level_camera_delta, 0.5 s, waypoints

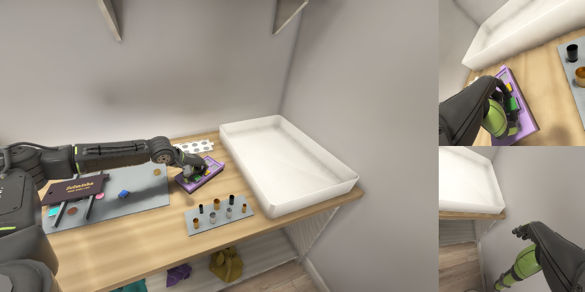R 418 303 126, 0 100 0, 39 0 92, 96, tips 15 -12 123, 21 106 124, 4 106 125, -13 107 122, -28 104 102. L -89 522 469, -1 100 0, -71 -1 -71, 13, tips 17 -27 106, 18 -66 108, 7 -45 63, -10 -42 56, -22 -42 51. Base. Camera 545, 0 61 79, 100 0 0

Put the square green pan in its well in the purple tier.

L501499500500498500487t501497499i501505498m500500500r500500500l501501501 B500500500
